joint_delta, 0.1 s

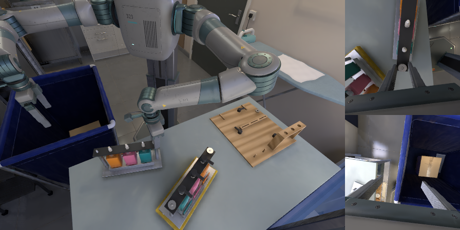R joints 85 57 -93 109 -95 84 -83, 565 -341 229, 0 0 -100, -70 -71 0, 128. L joints 90 41 -109 118 80 -73 30, 515 194 174, 0 0 -100, -74 -67 0, 37. Torso joints 859. Base. Camera 865 381 789, -64 -20 -74, -30 95 1

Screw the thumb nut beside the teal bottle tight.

R501500500500501501500500 L484504523500497484876500 T499 B500500500
